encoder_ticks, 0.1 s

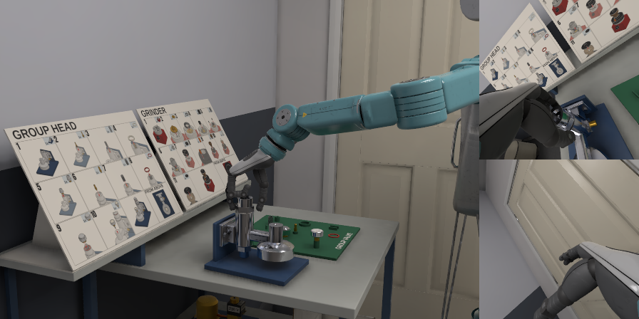R joints -45 14 56 143 59 -8 66, 311 -464 362, 94 33 -1, 32 -89 32, 96, tips 15 -12 123, 21 106 124, 4 106 125. L joints 3 84 -9 92 57 -50 47, 451 596 147, -1 0 -100, -85 -53 1, 30, tips 15 -15 125, 15 -78 126, 6 -43 74. Torso joints 341. Base. Camera -304 1555 485, 62 -76 -19, -78 -63 1
1535,2212,2690,3681,2718,1959,2801,96,15,-12,123,21,106,124,4,106,125,2082,3004,1941,3096,2695,1479,2586,30,15,-15,125,15,-78,126,6,-43,74,341,0,0,2048

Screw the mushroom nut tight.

1533,2212,2690,3681,2718,1961,2801,96,15,-12,123,21,106,124,4,106,125,2151,2946,1930,3114,2585,1352,2713,24,15,-19,125,15,-71,126,6,-43,74,341,0,0,2048
